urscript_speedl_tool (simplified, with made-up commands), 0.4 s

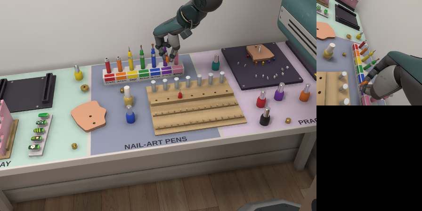R 2 556 804, 0 100 0, -82 0 57, 0, tips 15 36 124, 17 56 125, 6 44 64. Base. Camera 674, -3 68 73, 100 5 0

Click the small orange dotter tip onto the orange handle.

speedl(in_tool([0.062, 0.244, -0.065, 0.00, 0.00, -0.11]), a=5)
rq_move(255)
set_thumb([0.000, 0.000, 0.000])
set_index([0.000, 0.000, 0.000])
set_middle([0.000, 0.000, 0.000])
set_base([0.000, 0.000, 0.000])
